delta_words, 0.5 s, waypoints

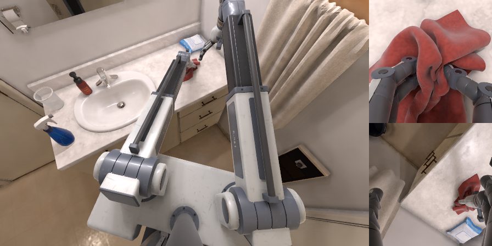R 147 505 571, 0 100 0, -97 0 25, 126, tips 0 -75 146, 12 74 147, -12 74 147. L 23 821 856, 11 81 58, 98 2 -21, 12, tips 0 21 144, 12 -8 145, -12 -7 145. Camera 1665, 0 90 44, 100 0 0

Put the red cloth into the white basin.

R right 0 L right 60 down 4 near 25 tipnear 1 close 12t500475488i500519491m500517492
